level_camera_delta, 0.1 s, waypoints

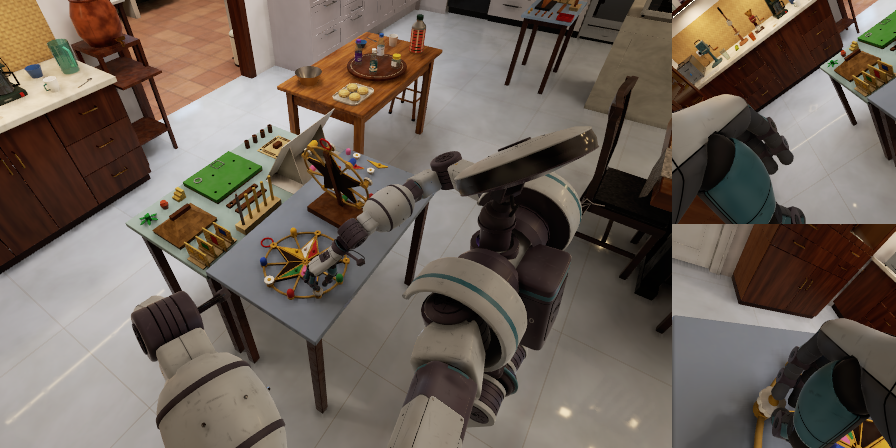R -75 1225 891, -4 100 1, -96 -4 -28, 10, tips 23 47 149, 33 76 153, 9 79 152. L -347 752 408, -3 100 2, 79 4 -62, 50, tips 21 -23 153, 34 -93 155, 9 -93 155. Base. Camera 2085, -1 71 70, 100 2 0

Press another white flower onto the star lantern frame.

R541484534500501500490t501514495i499491498m499493497 L502500501500501500501t500500500i500500500m500500500 B500500500
